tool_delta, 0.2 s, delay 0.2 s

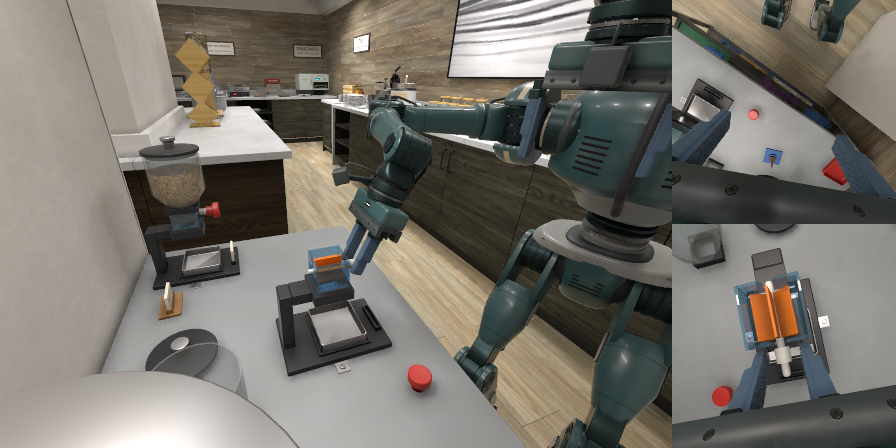R 32 296 452, -40 91 -13, -33 -1 94, 34. L 299 85 366, 0 100 0, 66 0 -75, 110. Base. Camera 461, 0 44 90, 100 -1 0

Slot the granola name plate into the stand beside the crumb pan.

R509501445 L500500500
